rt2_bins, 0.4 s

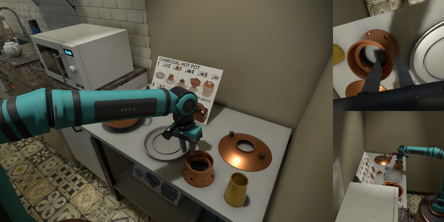R 672 -166 104, 3 -14 -99, -21 97 -14, 30. Base. Camera 295 -512 666, 51 63 -58, 76 -65 -5

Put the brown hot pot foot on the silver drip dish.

0 128 128 107 128 128 128 186 128 128 128
